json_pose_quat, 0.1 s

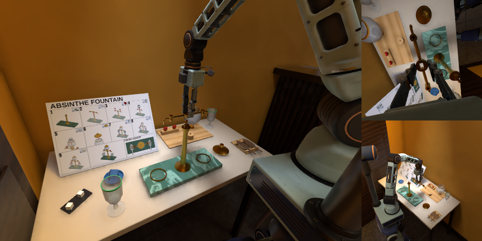R 457 221 243, 1 1 -100, -97 -22 -1, 37. Base. Camera -164 459 535, 84 -28 -46, -29 -96 6
{"arm": {"position": [0.457, 0.221, 0.243], "rotation": [0.005, -0.782, 0.623, -0.001], "gripper": 0.037}, "base": [0.000, 0.000, 0.000]}

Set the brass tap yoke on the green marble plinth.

{"arm": {"position": [0.425, 0.240, 0.277], "rotation": [0.002, -0.782, 0.623, 0.001], "gripper": 0.000}}
